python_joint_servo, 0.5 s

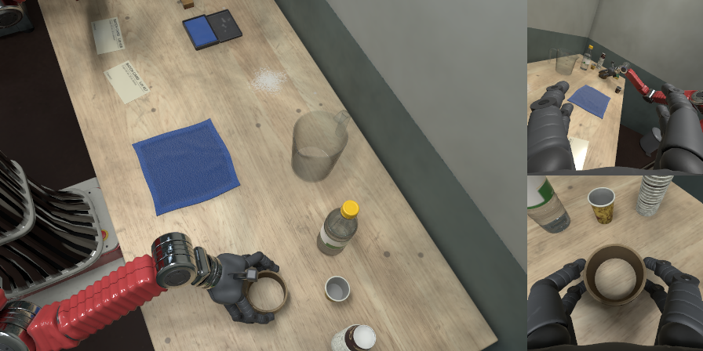R joints 23 48 2 93 -154 75 -59, 591 -611 35, 58 -36 -73, -53 -85 0, 79, tips 18 -48 147, 18 48 147, -18 47 147, -18 -47 147. L joints 40 23 -6 113 -79 78 -97, 489 77 293, 11 -99 -10, -89 -14 43, 126, tips 18 74 147, 18 -74 147, -18 -74 147, -18 74 147. Torso joints 402. Camera 488 -751 924, 22 39 -90, 90 -43 4
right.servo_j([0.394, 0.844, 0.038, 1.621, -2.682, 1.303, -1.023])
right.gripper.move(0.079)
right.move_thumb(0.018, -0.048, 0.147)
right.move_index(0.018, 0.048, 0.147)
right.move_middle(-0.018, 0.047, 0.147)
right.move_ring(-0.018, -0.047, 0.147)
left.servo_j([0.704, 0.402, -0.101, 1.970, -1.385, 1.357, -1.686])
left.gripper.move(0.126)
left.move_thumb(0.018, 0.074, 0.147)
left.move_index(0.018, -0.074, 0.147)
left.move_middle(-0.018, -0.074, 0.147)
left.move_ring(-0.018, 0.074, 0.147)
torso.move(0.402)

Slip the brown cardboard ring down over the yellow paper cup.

right.servo_j([0.408, 0.857, 0.038, 1.634, -2.670, 1.327, -1.022])
right.gripper.move(0.061)
right.move_thumb(0.018, -0.044, 0.147)
right.move_index(0.018, 0.031, 0.146)
right.move_middle(-0.018, 0.031, 0.146)
right.move_ring(-0.018, -0.030, 0.146)
